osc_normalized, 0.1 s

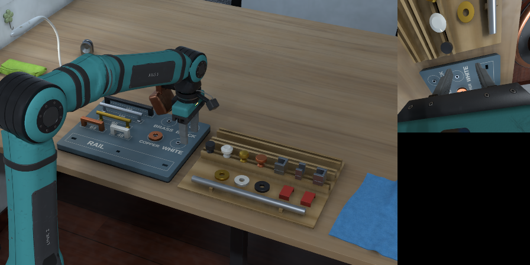R 642 -192 849, 0 1 -100, -99 16 0, 54. Camera -801 -661 1935, 78 24 -58, 28 -96 -2

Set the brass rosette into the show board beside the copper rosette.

[-0.054, -0.115, -0.003, 0.000, 0.000, 0.000, 0.02]
